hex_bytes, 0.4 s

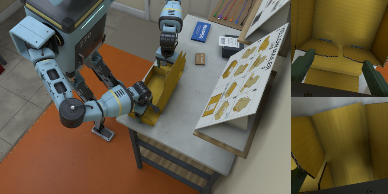R -52 1115 620, 3 100 6, -46 7 -89, 110. L 70 1049 850, 1 100 0, -89 1 46, 84. Base. Camera 1951, -4 84 54, 100 4 0

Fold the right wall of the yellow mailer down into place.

7FD7AD7138A481080C00080080080080080080039F800800800
